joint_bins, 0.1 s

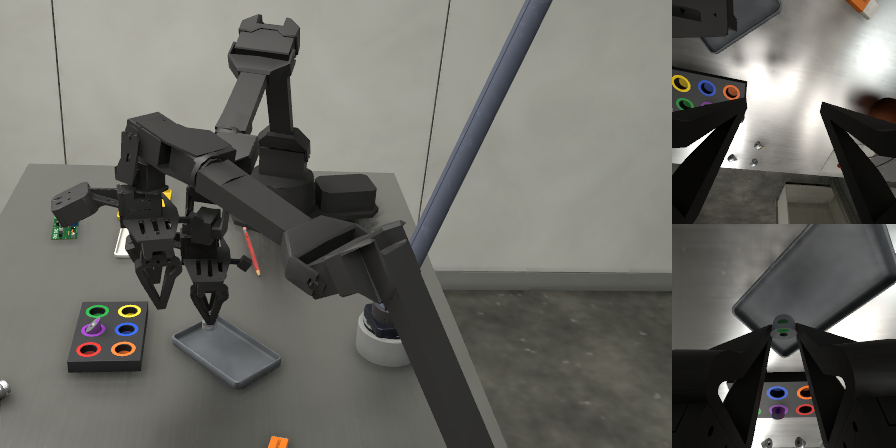R joints 63 25 87 0 67 70, 269 -59 54, 1 1 -100, 11 99 1, 21. L joints 56 36 44 -2 103 55, 353 55 181, -1 8 -100, 0 100 8, 66. Camera 422 930 742, -29 -84 -47, -96 29 8

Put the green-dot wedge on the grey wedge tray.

128 129 129 128 126 128 63 128 128 128 128 128 128 255
